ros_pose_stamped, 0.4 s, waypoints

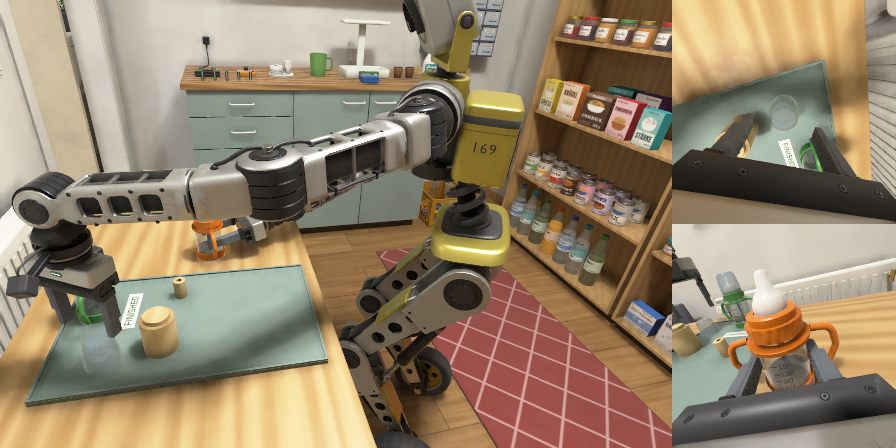R 493 242 772, 66 73 -18, 74 -67 0, 59. L 463 592 819, 0 -1 -100, 100 6 0, 80. Base. Camera -34 924 1279, 26 -83 -49, -94 -33 6
right_pose: {position: {x: 0.4927, y: 0.2417, z: 0.7720}, orientation: {x: -0.701, y: -0.310, z: -0.587, w: 0.260}}
right_gripper: {position: 0.0589}
left_pose: {position: {x: 0.4634, y: 0.5920, z: 0.8186}, orientation: {x: 0.687, y: 0.727, z: -0.003, w: 0.001}}
left_gripper: {position: 0.0801}
base: {forward: 0.0000, left: 0.0000, turn_left: 0.000}

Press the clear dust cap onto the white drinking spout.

right_pose: {position: {x: 0.4926, y: 0.2416, z: 0.7722}, orientation: {x: -0.702, y: -0.310, z: -0.587, w: 0.260}}
right_gripper: {position: 0.0420}
left_pose: {position: {x: 0.4630, y: 0.5906, z: 0.8129}, orientation: {x: 0.686, y: 0.728, z: -0.002, w: 0.002}}
